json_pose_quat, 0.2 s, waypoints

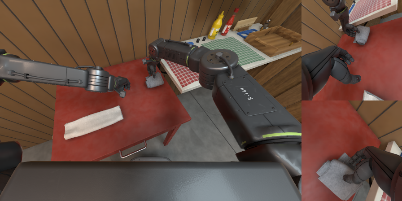R 634 -8 850, -30 -16 -94, 84 41 -35, 35, tips 13 15 105, 18 62 106, 3 62 106, -11 63 102, -23 64 92. L 450 129 914, 0 0 -100, -95 32 0, 41, tips 12 -13 105, 18 -66 105, 3 -66 105, -10 -66 102, -24 -68 91. Base. Head 0 57. Camera 125 2 1346, 54 0 -84, 0 -100 0
{"right": {"position": [0.634, -0.008, 0.850], "rotation": [0.088, -0.519, -0.836, 0.152], "gripper": 0.035, "thumb": [0.013, 0.015, 0.105], "index": [0.018, 0.062, 0.106], "middle": [0.003, 0.062, 0.106], "ring": [-0.011, 0.063, 0.102], "little": [-0.023, 0.064, 0.092]}, "left": {"position": [0.450, 0.129, 0.914], "rotation": [0.002, -0.582, 0.813, 0.000], "gripper": 0.041, "thumb": [0.012, -0.013, 0.105], "index": [0.018, -0.066, 0.105], "middle": [0.003, -0.066, 0.105], "ring": [-0.010, -0.066, 0.102], "little": [-0.024, -0.068, 0.091]}, "base": [0.000, 0.000, 0.000], "head": [0.002, 0.999]}

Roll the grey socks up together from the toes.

{"right": {"position": [0.625, -0.013, 0.877], "rotation": [0.052, -0.525, -0.846, 0.083], "gripper": 0.043, "thumb": [0.013, 0.010, 0.105], "index": [0.018, 0.069, 0.106], "middle": [0.003, 0.068, 0.106], "ring": [-0.011, 0.069, 0.102], "little": [-0.023, 0.071, 0.092]}, "left": {"rotation": [0.002, -0.582, 0.813, 0.001], "gripper": 0.040, "ring": [-0.010, -0.067, 0.102], "little": [-0.023, -0.068, 0.091]}, "head": [0.003, 1.000]}
